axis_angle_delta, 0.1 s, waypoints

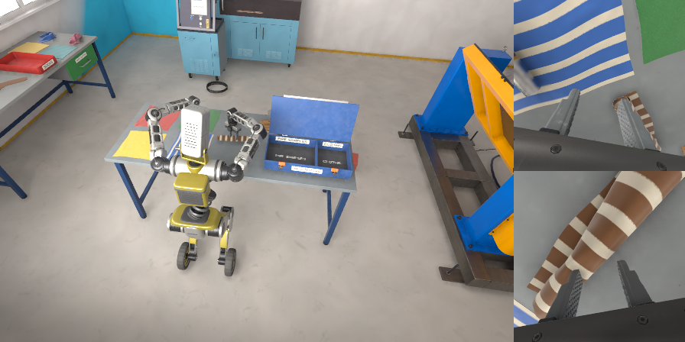R 516 -117 49, 0 0 -100, -51 -86 0, 46. L 503 98 123, 0 -17 -99, 81 -57 10, 50. Base. Camera -1032 -460 1386, 68 7 -73, 13 -99 2

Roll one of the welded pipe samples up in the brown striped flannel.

right position: 0.7 0.0 -0.3; rotation: -0.01 0.02 1.00 0.6; gripper: 4.6
left position: 0.1 0.0 0.0
base: 0.0 0.0 0.0
